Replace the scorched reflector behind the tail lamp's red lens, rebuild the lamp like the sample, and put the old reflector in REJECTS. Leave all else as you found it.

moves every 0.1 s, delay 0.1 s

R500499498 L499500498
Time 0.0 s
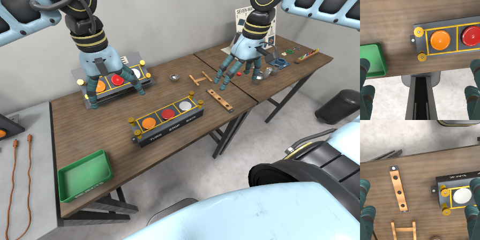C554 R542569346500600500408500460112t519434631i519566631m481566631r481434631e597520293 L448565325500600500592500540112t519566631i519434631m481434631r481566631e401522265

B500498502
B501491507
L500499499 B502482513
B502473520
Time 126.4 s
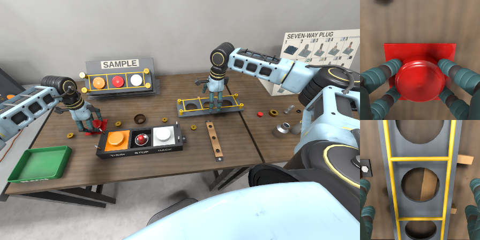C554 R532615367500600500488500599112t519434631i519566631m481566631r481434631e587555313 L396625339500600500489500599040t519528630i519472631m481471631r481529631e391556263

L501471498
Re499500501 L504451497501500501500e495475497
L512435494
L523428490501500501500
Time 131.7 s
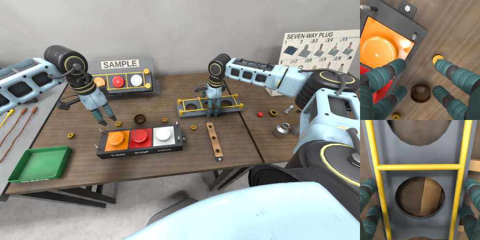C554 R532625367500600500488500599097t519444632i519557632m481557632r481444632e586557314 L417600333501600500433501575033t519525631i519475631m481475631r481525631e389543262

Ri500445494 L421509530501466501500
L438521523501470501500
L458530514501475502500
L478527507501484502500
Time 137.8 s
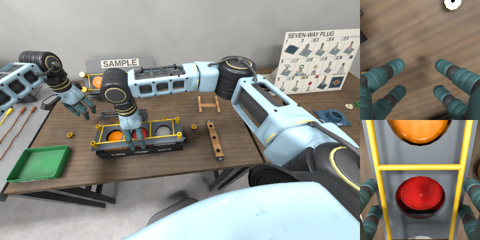C554 R455609317501600500489500599097t519444632i519557632m481557632r481444632e530555326 L394608343500600500409500541034t519525631i519474631m481474631r481525631e394548266

R501511498
R501510499
R501510499
hold
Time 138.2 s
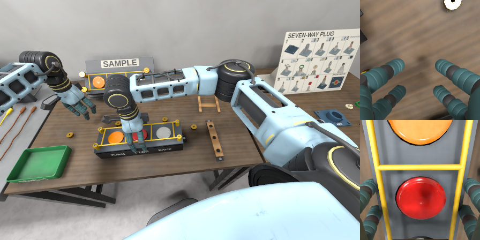C554 R455614317501600500489500599097t519444632i519557632m481557632r481444632e530557326 L394608343500600500409500541034t519525631i519474631m481474631r481525631e394548266

R501503499
hold
hold
R501500499t500527501i500457499m500458499r500540499 L515499500
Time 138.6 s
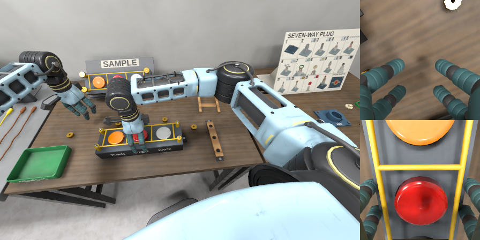C554 R455615317501600500489500599097t519444632i519557632m481557632r481444632e530558326 L394608343500600500409500541034t519525631i519474631m481474631r481525631e394548266

Rt500509501i500486502m500486502r500513502 L531499502
Rt500499500i500501500m500501500r500499500 L550499505
R501498499t500497500i500503500m500503500r500497500 L562501506
R501487499t500495501i500505501m500504501r500495501 L566510506
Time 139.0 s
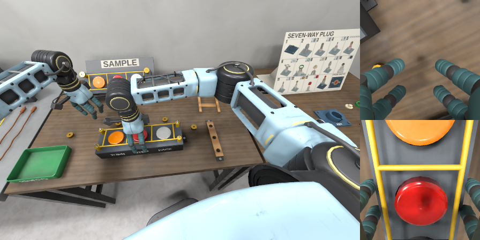C554 R455615317501600500489500599102t519441632i519560631m481560632r481441632e531558326 L406608344500600500409500541034t519525631i519474631m481474631r481525631e397548268

R501473499500498500500t499500500i500499500m500499500r500499500 L562521505
R505452501501487500500t500506500i500491501m500492501r500507501 L546530503
R510435504501474500500t500509500i500486501m500487501r500513501e507469504 L528533501
R522428509500464500500t500505499i500495499m500495499r500505498e518465504 L514525500
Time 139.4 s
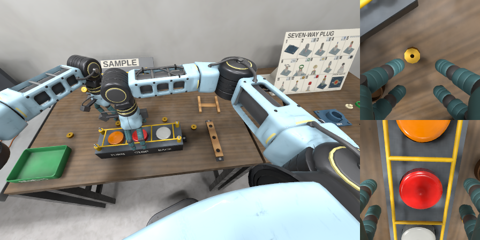C554 R456603318501600501478500598093t518445632i519554633m481555633r481445633e531552326 L422616346499600500409500541034t519525631i519474631m481474631r481525631e403551272

R536430514500459500500t500509499i500493498m500493498r500506498 L506514499
R552443521500457500500t500509499i500493498m500493498r500506498
R565457526500456500500t500511499i500491499m500491499r500509499e561481501
R574475530500456499500t500512500i500489500m500489500r500511500e569488497
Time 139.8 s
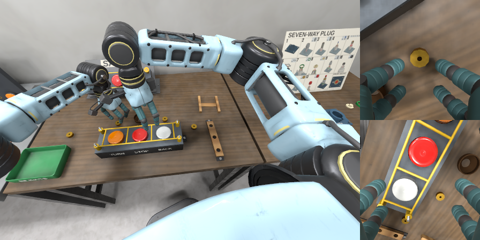C554 R470583324499600501437499578074t518456631i519546631m481546631r481453631e545543328 L424619346500600500409500541034t519525631i519474631m481474631r481525631e404553273

R578491532500456499500t500512500i500488500m500488500r500512500e574496491
R578508532500456499500t500512500i500488500m500488500r500512500e574506485
R575524531500456499500t500511500i500488500m500488500r500512500
R565543526500456498500t500505500i500490500m500489500r500511500
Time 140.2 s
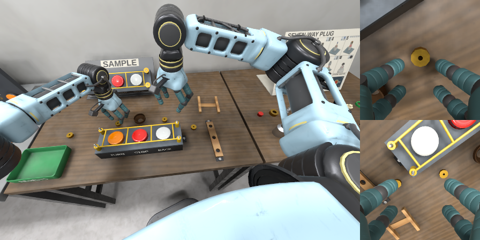C554 R494583334499600501408498539046t518470631i519533631m481533631r481466631e569544324 L424620346500600500409500541034t519525631i519474631m481474631r481525631e404553273

R552559521500456498500t500504500i500495500m500495500r500505500
R536572514500455498500t500501500i500499500m500499500
R522578508500457499500t500505499i500495499m500495499r500505499
R511572502500462499500t500501500i500499500m500499500r500501500
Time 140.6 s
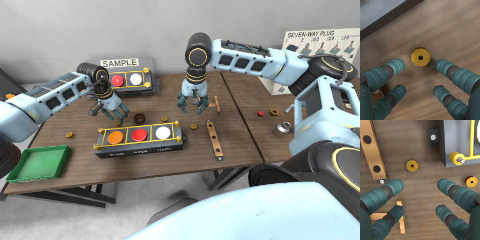C554 R507604340499600500400499492037t518474631i519527631m481527631r481472631e581552318 L423619346500600500409500541034t519525631i519474631m481474631r481525631e403553273

R505559499501470499500t500503500i500494499m500494499r500506499
R502538498501480500500t500499500i500499500m500499500r500501500
Rt500499500m500501500
Ri500502500m500502500
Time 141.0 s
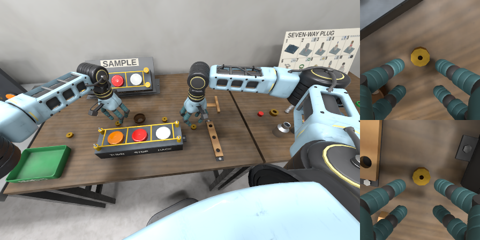C554 R509619340500600500406500465033t518475631i519524631m481524631r481475631e582557317 L424619346500600500409500541034t519525631i519474631m481474631r481525631e404553272

R500502499
Rr500499500
hold
hold
hold
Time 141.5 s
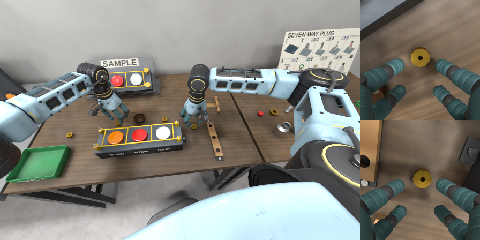C554 R509620340500600500407500464035t518475631i519526631m481526631r481474631e582557317 L424619346500600500409500541034t519525631i519474631m481474631r481525631e404553273

R499499498
R498499498
hold
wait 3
R499506499 L499506498
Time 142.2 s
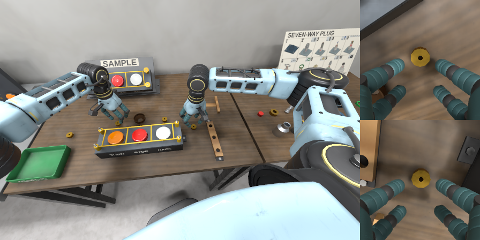C554 R508620340500600500407500464035t518475631i519526631m481526631r481474631e581557317 L424619346500600500409500541034t519525631i519474631m481474631r481525631e404553273

R498513499 L499513498
R498516499 L499516498
R498515499 L499516498
R499510499
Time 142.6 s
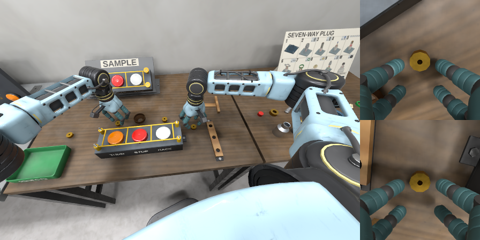C554 R508624340500600500407500464035t518475631i519526631m481526631r481474631e580559317 L423624346500600500409500541034t519525631i519474631m481474631r481525631e404555273

Rt500505500i500495500m500495500r500506500 L500505498t500495500i500506500m500505500r500494500
R500502499t500504500i500496500m500496500r500503500 L500502499t500498500i500502499m500501500r500498499
R500501499t500504499i500494499m500494499r500506499 Lt500496499i500507498m500507499r500493498
Rt500504500i500497500m500496500r500504500 L500501499t500496500i500505500m500504500r500495500
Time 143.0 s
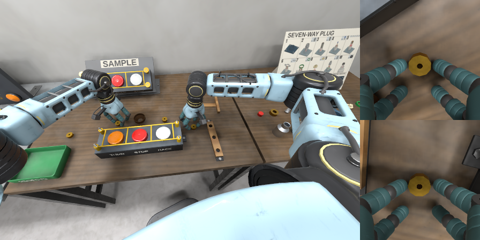C554 R508626340500600500407500464027t518479631i519522631m481522631r481478631e580559317 L423625346500600500409500541028t519522630i519478630m481477631r481521630e405556273

Ri500496500m500496500r500504500 Li500503501r500497501
Rt500503501i500497501m500497501r500504501 Lt500500501i500500501m500503501r500497501
Rt500499500i500501500m500496500r500504500 Lt500502500i500498500m500504500r500496500
Rt501500500i500500501m500498500r500501500 Lm500504500
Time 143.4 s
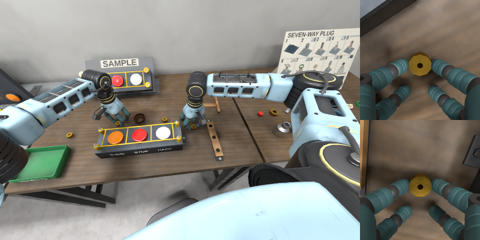C554 R508626340500600500407500464023t518481631i519520631m481518631r481482631e580559317 L423625346500600500409500541024t519520631i519480631m481481631r481518631e405556273

Rt500504499i500495499m500496499r500504499 Lt500498499i500504499m500502499
Rt500508498i500489497m500492497r500509497 Lt500494499i500509498m500506498r500494498
Rm500492497 Lt500492498i500511497m500507497r500492497
Rt500507498i500489496m500493497r500507497 L499499498t500495499i500508498m500505498r500495498
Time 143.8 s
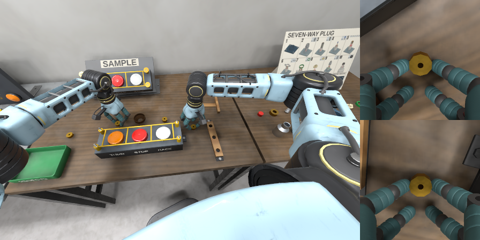C554 R508626340500600500407500464020t519483631i519519631m481511629r481490629e580559317 L423626346500600500409500541021t519519630i519482631m481487629r481511629e405556273

R500496499m500496499 L499496498t500494499i500508498m500503499r500497499
R500490499500497500500 L499490498500499500500
R499478499500481500500 L500474498500492500500i500509498r500498500
R499464499500460500500 L500456498500483500500i500510497m500501500
